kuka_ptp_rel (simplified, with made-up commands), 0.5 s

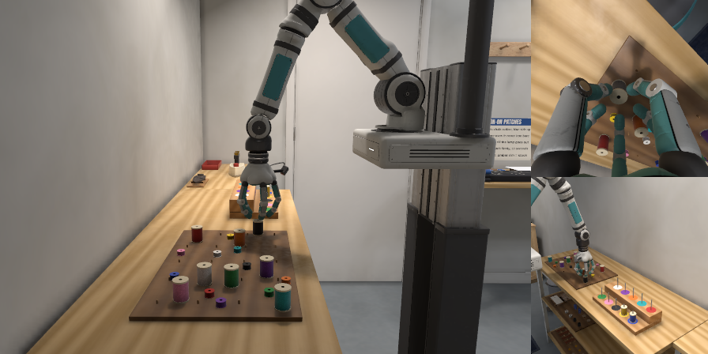R joints -3 34 126 0 20 -68, 466 24 79, 0 0 -100, 32 95 0, 46, tips 0 -31 147, 29 -10 147, 18 25 147, -18 25 147, -29 -9 147. Torso joints 808. Base. Camera 455 1190 396, -1 -98 -18, -100 1 1

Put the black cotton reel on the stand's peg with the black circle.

PTP_REL {A1 0.29, A2 0.77, A3 -0.22, A4 0.02, A5 -0.54, A6 -0.32}
GRIP(44.4)
SET_thumb({thumb_x 0.0, thumb_y 2.0, thumb_z 0.0})
SET_index({index_x -2.0, index_y 0.5, index_z 0.0})
SET_middle({middle_x -1.5, middle_y -1.9, middle_z 0.0})
SET_ring({ring_x 0.7, ring_y -1.2, ring_z -0.1})
SET_little({little_x 1.3, little_y 0.9, little_z 0.0})
